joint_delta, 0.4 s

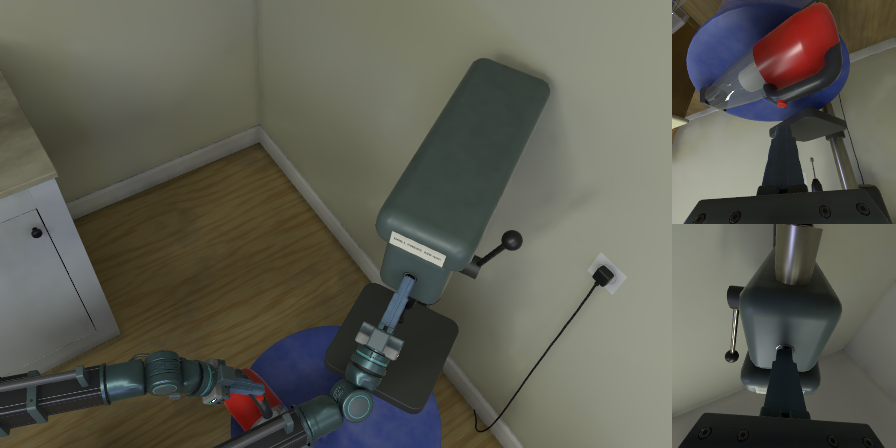R joints 6 165 203 136 -43 -127, 998 -149 1180, 77 41 49, -47 88 0, 0. L joints -20 46 88 0 -44 0, 713 -76 898, 68 -25 -69, 35 94 1, 0. Torso joints 574. Camera 476 -542 2189, 38 46 -80, 82 -56 8

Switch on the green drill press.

R497503503503503497500 L502500500502500497500
